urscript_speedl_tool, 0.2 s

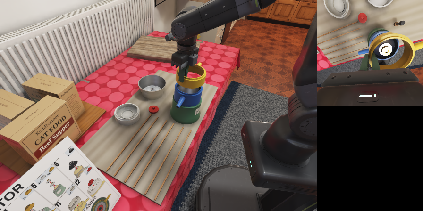R 98 420 601, 0 100 0, 67 0 74, 8. Base. Camera 687, 0 69 72, 100 0 0

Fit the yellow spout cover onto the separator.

speedl(in_tool([0.001, 0.000, 0.091, 0.02, 0.00, -0.04]), a=5)
rq_move(255)
set_base([0.000, 0.000, 0.00])
